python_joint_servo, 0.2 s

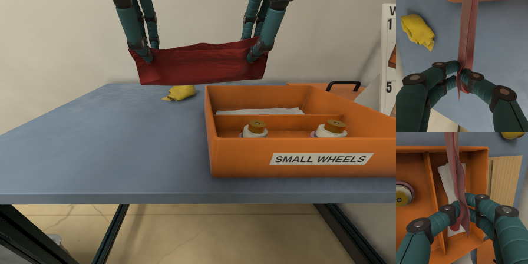R joints 100 56 -78 113 70 -80 82, 513 -104 181, 51 1 -86, 86 1 51, 0, tips 0 -6 146, 12 7 148, -12 8 147. L joints 138 47 -125 112 -93 45 -89, 510 95 181, 50 0 -87, -87 -1 -50, 0, tips 0 5 147, 12 -11 148, -12 -10 148. Torso joints 482. Base. Head 0 32. Camera 197 0 199, 85 0 -53, 0 -100 0
right.servo_j([1.744, 0.971, -1.354, 1.978, 1.222, -1.392, 1.433])
right.gripper.move(0.000)
right.move_thumb(0.000, -0.006, 0.146)
right.move_index(0.012, 0.007, 0.148)
right.move_middle(-0.012, 0.008, 0.147)
left.servo_j([2.401, 0.820, -2.185, 1.955, -1.615, 0.794, -1.551])
left.gripper.move(0.000)
left.move_thumb(0.000, 0.005, 0.147)
left.move_index(0.012, -0.011, 0.148)
left.move_middle(-0.012, -0.010, 0.148)
torso.move(0.482)
base.move(0.000, 0.000, 0.000)
head.move(-0.001, 0.560)

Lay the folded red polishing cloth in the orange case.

right.servo_j([1.744, 0.973, -1.354, 1.980, 1.223, -1.392, 1.434])
right.move_thumb(0.000, 0.013, 0.137)
right.move_index(0.012, -0.008, 0.140)
right.move_middle(-0.012, -0.006, 0.141)
left.servo_j([2.402, 0.820, -2.185, 1.957, -1.616, 0.795, -1.550])
left.move_thumb(0.000, -0.013, 0.137)
left.move_index(0.012, 0.006, 0.141)
left.move_middle(-0.012, 0.006, 0.141)
base.move(0.019, -0.034, 0.000)
head.move(0.001, 0.560)
